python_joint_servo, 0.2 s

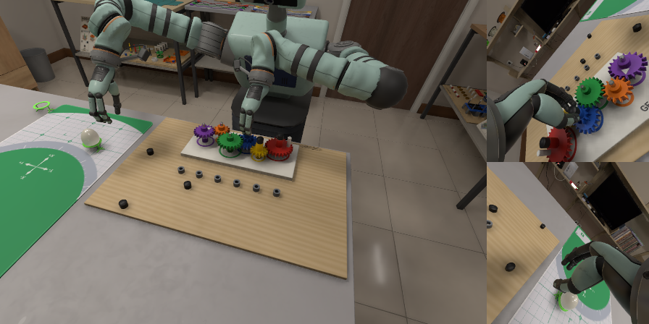R joints 143 95 -105 107 -114 73 -155, 634 -315 125, 0 0 -100, 100 -1 0, 28, tips 13 19 105, 20 60 105, 5 60 105. L joints 119 47 -64 121 113 -129 143, 526 13 88, 0 0 -100, -100 0 0, 12, tips 13 -26 105, 21 -51 106, 5 -50 105. Torso joints 37. Base. Camera 1075 151 482, -71 -19 -67, -29 96 3
right.servo_j([2.502, 1.650, -1.825, 1.868, -1.993, 1.282, -2.712])
right.gripper.move(0.028)
right.move_thumb(0.013, 0.019, 0.105)
right.move_index(0.020, 0.060, 0.105)
right.move_middle(0.005, 0.060, 0.105)
left.servo_j([2.081, 0.814, -1.121, 2.116, 1.976, -2.251, 2.488])
left.gripper.move(0.012)
left.move_thumb(0.013, -0.026, 0.105)
left.move_index(0.021, -0.051, 0.106)
left.move_middle(0.005, -0.050, 0.105)
torso.move(0.037)
base.move(0.000, 0.000, 0.000)

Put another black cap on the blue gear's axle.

right.gripper.move(0.029)
left.gripper.move(0.014)
left.move_index(0.021, -0.053, 0.105)
left.move_middle(0.005, -0.052, 0.105)
